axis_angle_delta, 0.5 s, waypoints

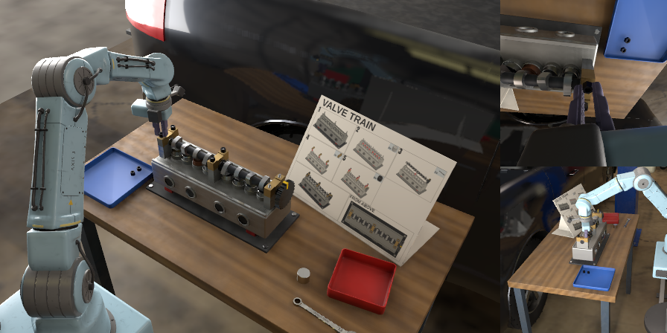R 580 197 194, 0 -1 -100, -31 95 -1, 12. Base. Camera -224 -666 1030, 63 44 -64, 57 -82 0

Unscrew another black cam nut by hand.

position: 0.3 0.3 0.0; rotation: 0.00 0.00 1.00 43.3; gripper: 0.0
base: 0.0 0.0 0.0
